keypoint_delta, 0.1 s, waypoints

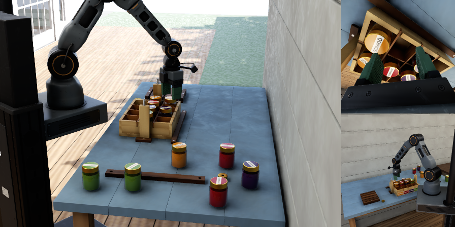R 7 568 1790, 0 100 0, 56 0 -83, 63. Base. Camera 1492, 0 34 94, 100 -1 0

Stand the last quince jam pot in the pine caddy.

R506496419503500507495500492 B500500500
